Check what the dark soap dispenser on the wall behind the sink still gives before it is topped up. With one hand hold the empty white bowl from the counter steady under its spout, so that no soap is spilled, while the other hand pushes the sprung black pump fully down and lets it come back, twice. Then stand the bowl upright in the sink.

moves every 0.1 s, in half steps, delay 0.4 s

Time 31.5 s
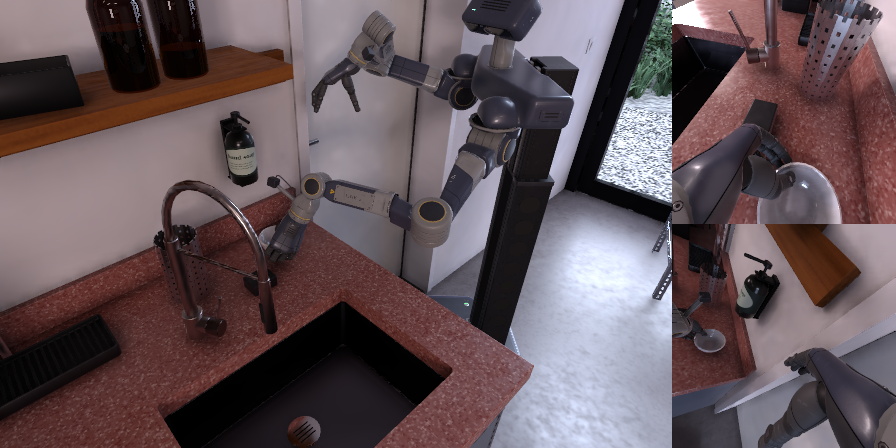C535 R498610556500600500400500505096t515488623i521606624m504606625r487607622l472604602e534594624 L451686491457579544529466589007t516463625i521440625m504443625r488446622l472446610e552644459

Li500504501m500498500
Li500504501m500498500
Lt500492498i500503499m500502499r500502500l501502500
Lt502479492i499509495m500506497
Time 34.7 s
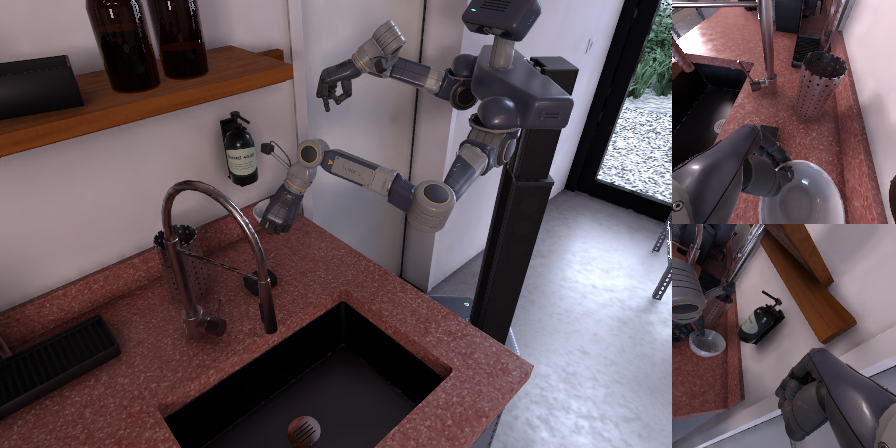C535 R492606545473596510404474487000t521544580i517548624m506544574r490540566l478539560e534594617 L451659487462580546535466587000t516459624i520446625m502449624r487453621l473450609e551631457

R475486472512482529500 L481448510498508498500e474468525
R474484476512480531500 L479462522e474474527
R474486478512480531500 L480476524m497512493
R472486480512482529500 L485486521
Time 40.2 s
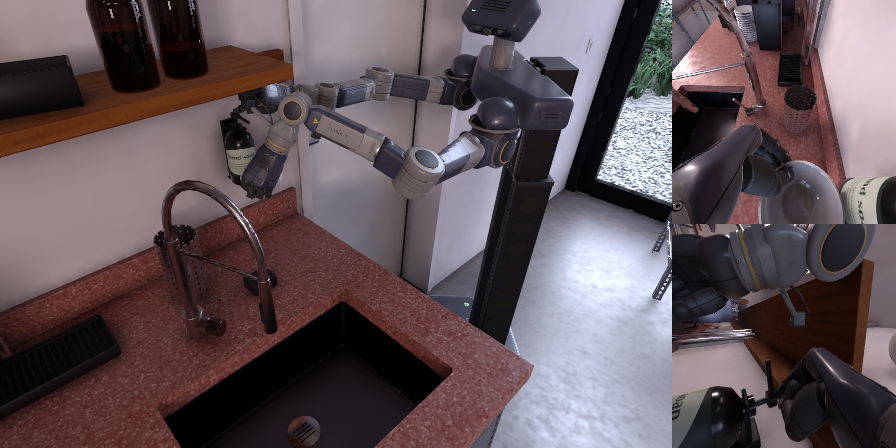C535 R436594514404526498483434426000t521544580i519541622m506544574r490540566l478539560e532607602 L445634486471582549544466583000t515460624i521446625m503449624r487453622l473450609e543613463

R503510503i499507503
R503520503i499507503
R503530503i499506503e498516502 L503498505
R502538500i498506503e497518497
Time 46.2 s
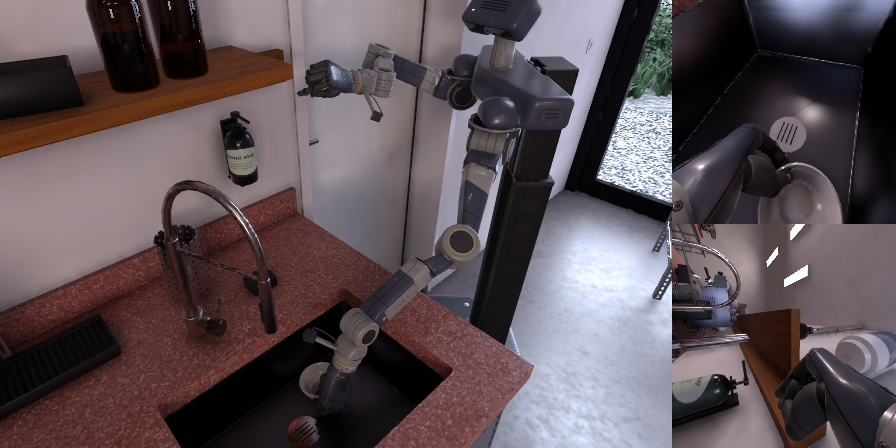C535 R476590531404526498483435426000t521544580i518547624m506544574r490540566l478539560e534596631 L484740410464586536510466593000t515460624i522448625m506448625r487453622l473450609e569660457

L502496502t500478491i497510496m501508496r501503499
Lt500494498i499502499m501502499r500501500
Lt500501500i500499500m500499501r500498500l500499500
Lt500502500i501498500m500497500r500497500l500497500
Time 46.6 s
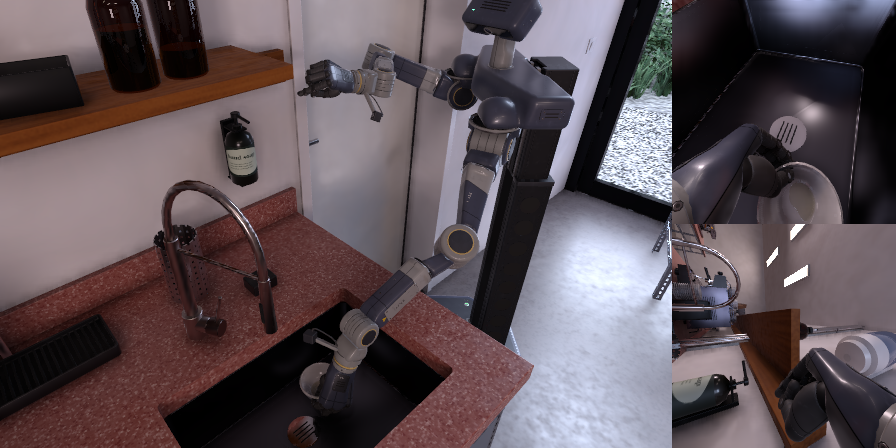C535 R476590531404526498483435426000t521544580i518547624m506544574r490540566l478539560e534596631 L484740410464586536510466593000t515461624i524448625m503449625r487453621l473450609e569660458

Lt500502500i501496500m500496500r500496500l500496500
Lt500504500i501495500m500493500r500493500l500493500
Lt500512500i500486500m500487500r499481500l500484500
Lt500514500i498485501m500487500r500482500l500482500
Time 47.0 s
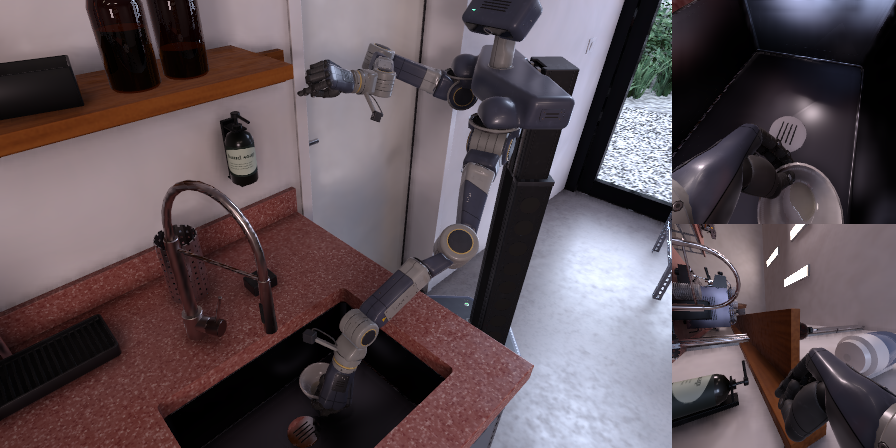C535 R476590531404526498483435426000t521544580i518547624m506544574r490540566l478539560e534596631 L484740410464586536510466593001t515463625i523447625m504447625r487451622l473449609e568660458

Lm500489500r501489500
Lt500505500i498495500r501493500l500492500
hold
Li499499500
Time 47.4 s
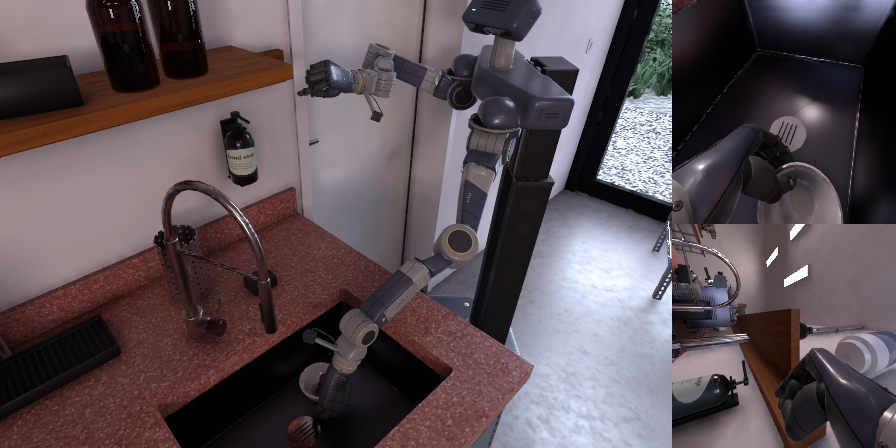C535 R476590531404526498483435426000t521544580i518547624m506544574r490540566l478539560e534596631 L484740410464586536510466593024t515474625i524434625m504434625r486434622l473433610e568660458

hold
hold
L503494503
L503480503
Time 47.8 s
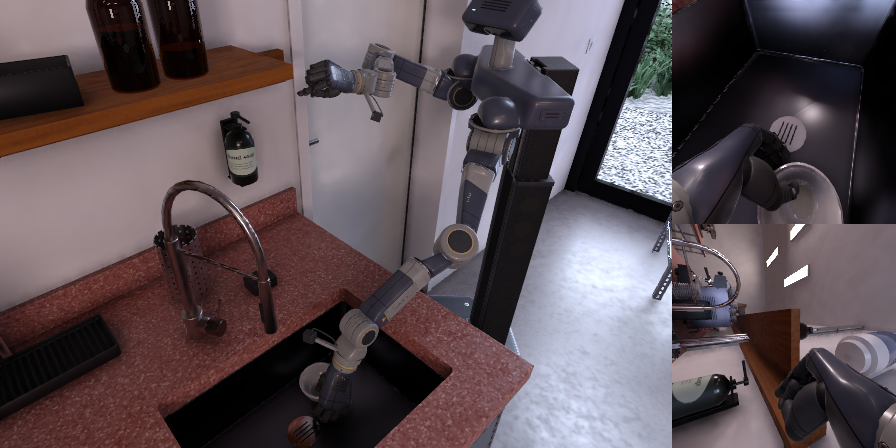C535 R476590531404526498483435426000t521544580i518547624m506544574r490540566l478539560e534596631 L484740410464586536510466593035t515479625i522429625m504429625r487428622l473426610e568660458

L502464502
L502448502
L503434503e525478477
L505418505e531472472
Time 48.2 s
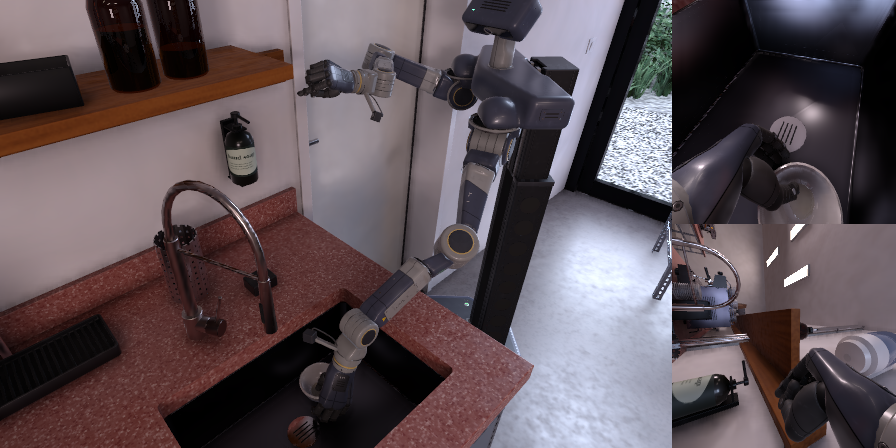C535 R476590531404526498483435426000t521544580i518547624m506544574r490540566l478539560e534596631 L484740411464586536510466593035t515479625i521428626m504428625r487427622l473426610e568660457

L507404508e532470472
L512398511e534470475
L517392516e534468476
L521392519e533468478
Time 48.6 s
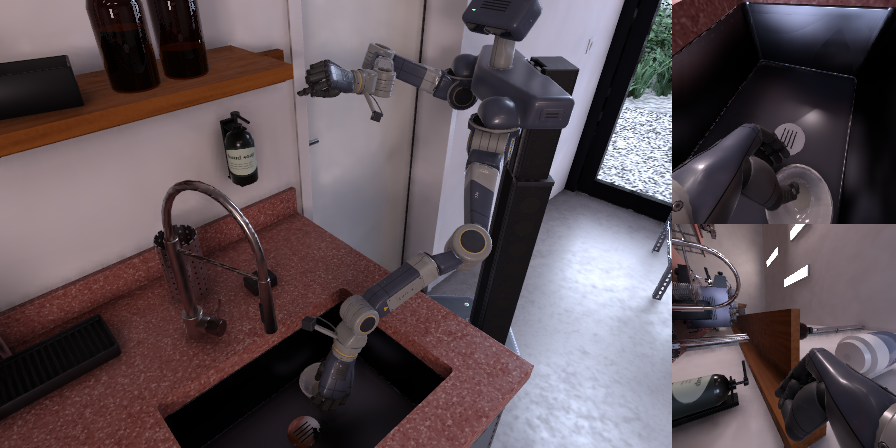C535 R476590531404526498483435426000t521544580i518547624m506544574r490540566l478539560e534596631 L484728411464586535510466594035t515479625i521428626m504428625r487427622l473426610e574658453

L522394521e529466480
L522396523e524464483
L522402521e519466486
L519416518e513468488
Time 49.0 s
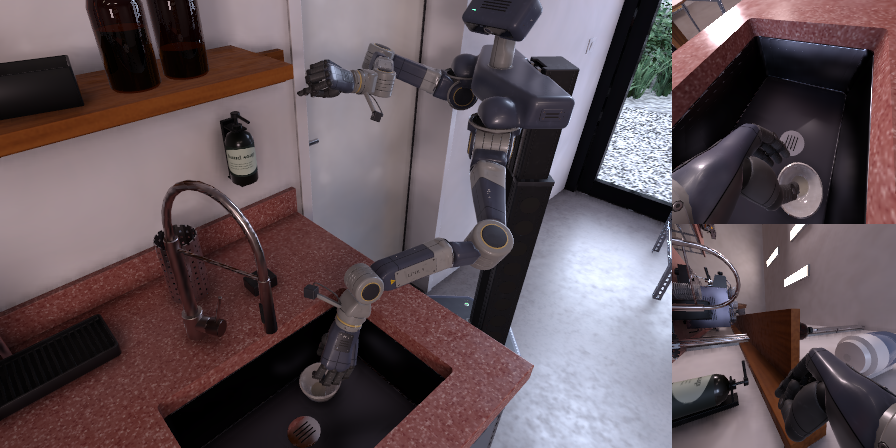C535 R476590531404526498483435426000t521544580i518547624m506544574r490540566l478539560e534596631 L487706413464587535510466594035t515479625i521428626m504428625r487427622l473426610e582651447

L515434515e508470490
L510450512e503482495
L509466508e501488496
L505484505
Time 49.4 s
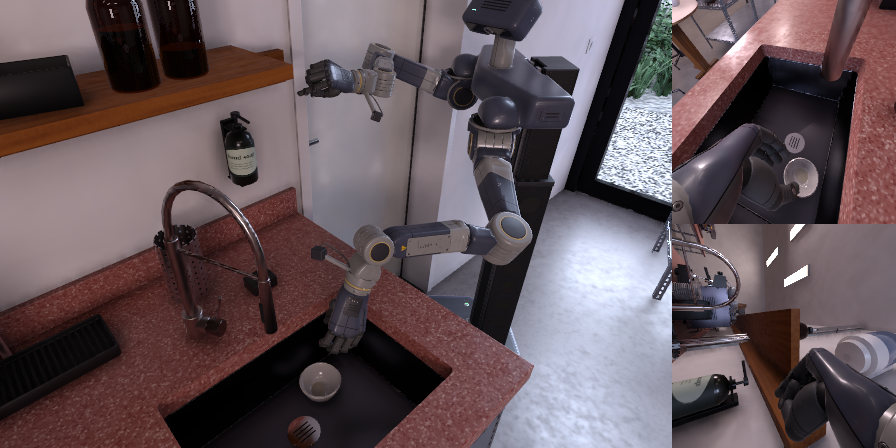C535 R476590531404526498483435426000t521544580i518547624m506544574r490540566l478539560e534596631 L491684417464587535509466594035t515479625i521428626m504428625r487427622l473426610e589644443

hold
hold
L502498502
hold
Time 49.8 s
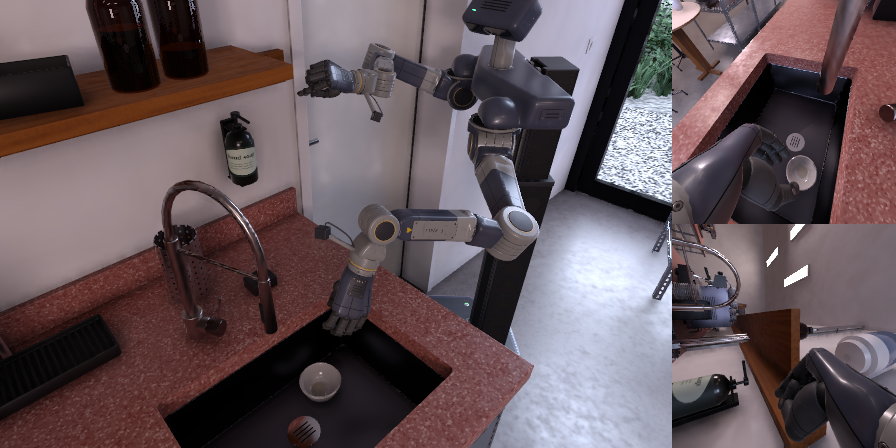C535 R476590531404526498483435426000t521544580i518547624m506544574r490540566l478539560e534596631 L493675419464587535510466594035t515479625i521428626m504428625r487427622l473426610e590639441

hold
hold
hold
hold
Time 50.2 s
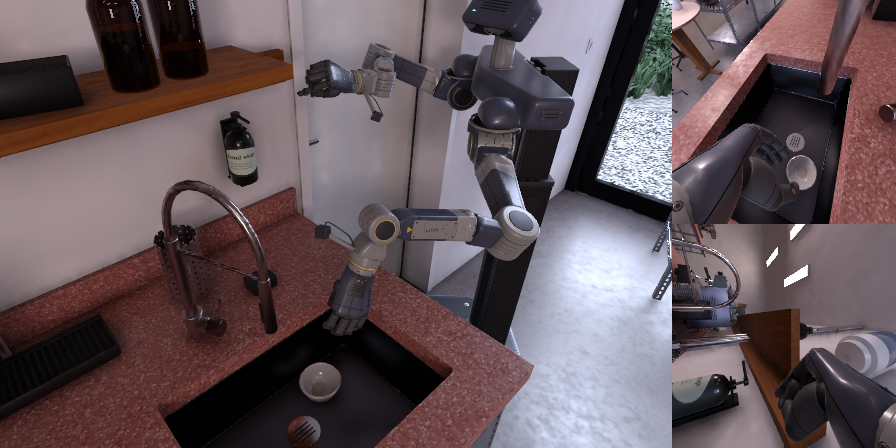C535 R476590531404526498483435426000t521544580i518547624m506544574r490540566l478539560e534596631 L493675419464586535510466593035t515479625i521428626m504428625r487427622l473426610e591639441

hold
hold
hold
hold
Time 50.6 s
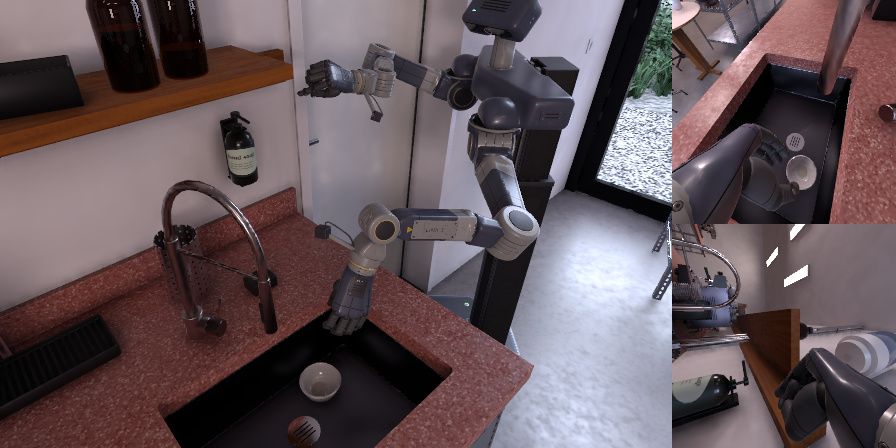C535 R476590531404526498483435426000t521544580i518547624m506544574r490540566l478539560e534596631 L493675419464586535510466593035t515479625i521428626m504428625r487427622l473426610e591639441

hold
hold
hold
hold
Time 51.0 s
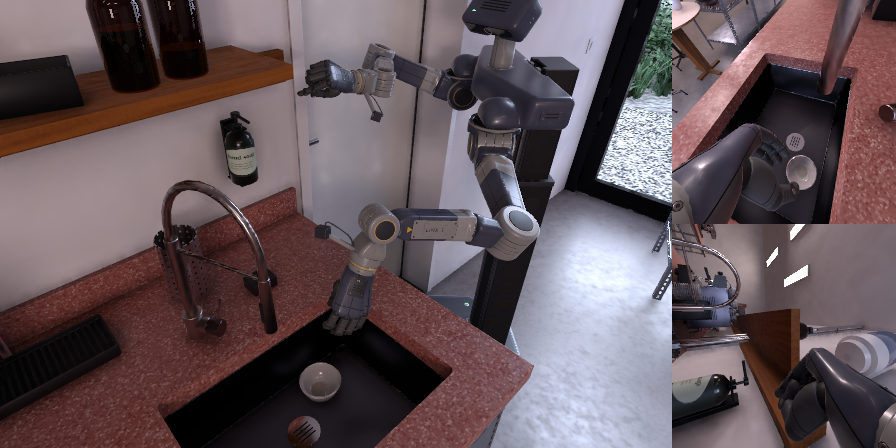C535 R476590531404526498483435426000t521544580i518547624m506544574r490540566l478539560e534596631 L493675419464586535510466593035t515479625i521428626m504428625r487427622l473426610e591639441

hold
hold
hold
hold
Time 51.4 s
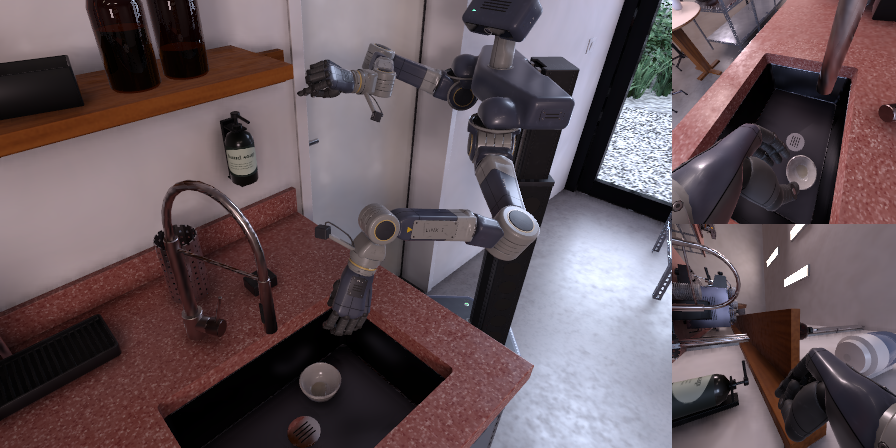C535 R476590531404526498483435426000t521544580i518547624m506544574r490540566l478539560e534596631 L493675419464586535510466593035t515479625i521428626m504428625r487427622l473426610e591639441

done
